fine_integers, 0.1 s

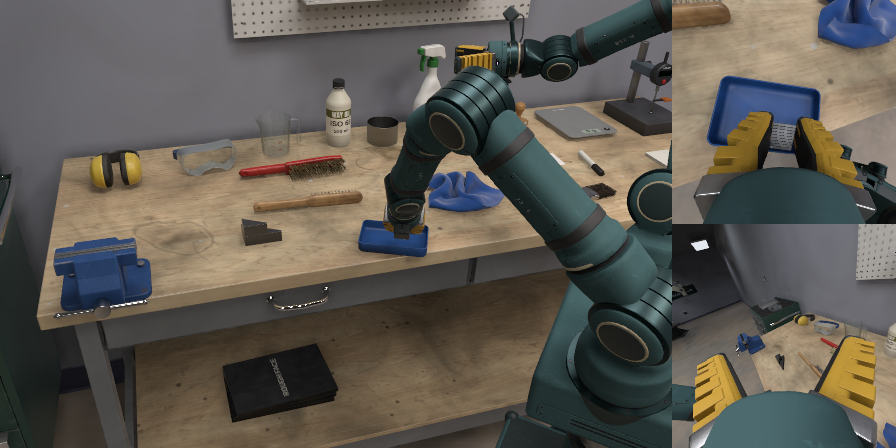R 498 -227 399, 94 33 -7, 32 -94 -12, 87. L 534 -110 65, 21 -60 -77, -94 -33 0, 22. Camera 105 977 787, 41 -74 -53, -87 -48 1
49814,-22733,39908,-20858,-2218,-19053,8701,53376,-10995,6503,21563,-15287,7741,2211

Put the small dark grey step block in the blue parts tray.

49795,-22741,39918,-20856,-2218,-19056,8699,53379,-10992,5903,21551,-15294,7740,693
